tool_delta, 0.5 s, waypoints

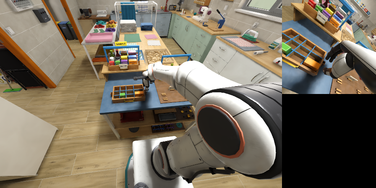R 43 559 549, -1 100 1, -11 -1 99, 36, tips 21 38 177, 34 95 178, 9 95 178, -14 57 94, -30 55 85. Base. Camera 686, 0 76 65, 100 0 0

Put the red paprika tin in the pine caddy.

R317550492499500496499t500500500i500500500m500500500r500500500l500500500 B500500500
